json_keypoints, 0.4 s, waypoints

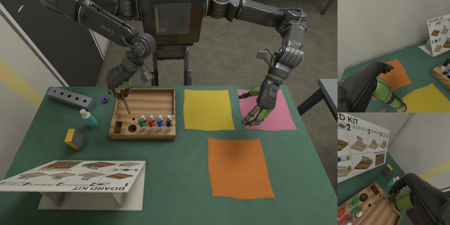R 460 -212 241, -2 -7 -100, 29 -96 6, 6, tips 15 34 124, 24 54 125, 6 57 125, -10 43 56, -22 41 51. L 522 258 203, -5 -46 -89, -99 11 0, 96, tips 15 12 123, 21 -106 124, 4 -106 125, -13 -107 122, -28 -104 102. Base. Camera 858 -33 760, -51 0 -86, 4 100 -2
{"right": {"points": [462.1, -203.6, 360.7, 456.1, -199.6, 240.2, 463.5, -224.4, 241.8], "thumb": [14.8, 34.2, 124.2], "index": [23.7, 53.8, 125.0], "middle": [5.7, 56.5, 125.1], "ring": [-9.8, 42.8, 55.7], "little": [-21.9, 41.4, 51.3]}, "left": {"points": [528.6, 313.3, 309.0, 464.9, 264.8, 202.4, 580.1, 251.5, 202.7], "thumb": [15.1, 12.0, 123.1], "index": [21.1, -105.6, 124.2], "middle": [4.0, -106.2, 125.3], "ring": [-12.5, -106.9, 121.5], "little": [-28.1, -104.4, 102.2]}, "base": [0.0, 0.0, 0.000]}

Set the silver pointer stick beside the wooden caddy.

{"right": {"points": [466.4, -194.9, 326.2, 461.1, -193.7, 205.9, 466.8, -212.8, 207.1], "thumb": [13.5, 46.3, 120.2], "index": [22.9, 50.8, 123.6], "middle": [5.4, 47.5, 120.5], "ring": [-10.7, 42.5, 55.7], "little": [-21.4, 41.1, 51.8]}, "left": {"points": [528.2, 312.5, 309.6, 464.5, 264.2, 203.0, 579.7, 250.9, 203.3]}, "base": [0.0, 0.2, 0.000]}
